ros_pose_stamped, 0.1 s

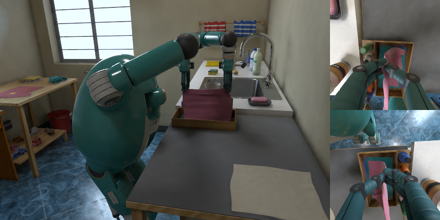R 224 232 169, -1 0 -100, -5 100 0, 0, tips 0 -6 145, 12 4 147, -12 5 147. L 431 249 171, 1 1 -100, 5 -100 -1, 0, tips 0 7 146, 12 -4 147, -12 -5 147. Base. Camera 516 -1000 524, -29 89 -35, 95 30 -4
right_pose: {position: {x: 0.2239, y: 0.2318, z: 0.1692}, orientation: {x: 0.025, y: -1.000, z: 0.001, w: 0.003}}
right_gripper: {position: 0.0000}
right_thumb: {thumb_x: 0.0000, thumb_y: -0.0060, thumb_z: 0.1451}
right_index: {index_x: 0.0115, index_y: 0.0045, index_z: 0.1466}
right_middle: {middle_x: -0.0115, middle_y: 0.0049, middle_z: 0.1466}
left_pose: {position: {x: 0.4313, y: 0.2491, z: 0.1713}, orientation: {x: -1.000, y: -0.024, z: -0.005, w: 0.004}}
left_gripper: {position: 0.0000}
left_thumb: {thumb_x: 0.0000, thumb_y: 0.0067, thumb_z: 0.1459}
left_index: {index_x: 0.0115, index_y: -0.0042, index_z: 0.1470}
left_middle: {middle_x: -0.0115, middle_y: -0.0053, middle_z: 0.1473}
base: {forward: 0.0000, left: 0.0000, turn_left: 0.000}

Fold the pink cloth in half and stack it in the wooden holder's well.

right_pose: {position: {x: 0.2238, y: 0.2325, z: 0.1729}, orientation: {x: 0.026, y: -1.000, z: 0.001, w: 0.003}}
right_thumb: {thumb_x: 0.0000, thumb_y: 0.0146, thumb_z: 0.1334}
right_index: {index_x: 0.0115, index_y: -0.0114, index_z: 0.1382}
right_middle: {middle_x: -0.0115, middle_y: -0.0119, middle_z: 0.1381}
left_pose: {position: {x: 0.4312, y: 0.2491, z: 0.1753}, orientation: {x: -1.000, y: -0.028, z: -0.001, w: 0.005}}
left_gripper: {position: 0.0001}
left_thumb: {thumb_x: 0.0000, thumb_y: -0.0161, thumb_z: 0.1334}
left_index: {index_x: 0.0115, index_y: 0.0128, index_z: 0.1384}
left_middle: {middle_x: -0.0115, middle_y: 0.0132, middle_z: 0.1377}
base: {forward: 0.0000, left: -0.0001, turn_left: 0.000}
